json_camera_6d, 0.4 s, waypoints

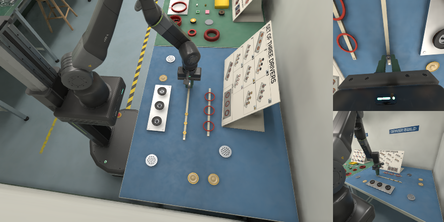R 120 -135 984, 9 47 88, -99 -7 14, 15. Base. Camera 840, -9 -47 -88
{"arm": {"position": [0.120, -0.135, 0.984], "rotation": [-0.132, 0.881, -0.455, -0.987, -0.074, 0.145], "gripper": 0.015}, "base": [0.000, 0.000, 0.000]}

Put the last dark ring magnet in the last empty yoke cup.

{"arm": {"position": [0.070, -0.142, 0.955], "rotation": [-0.132, 0.881, -0.455, -0.987, -0.074, 0.144], "gripper": 0.010}, "base": [0.000, 0.000, 0.000]}
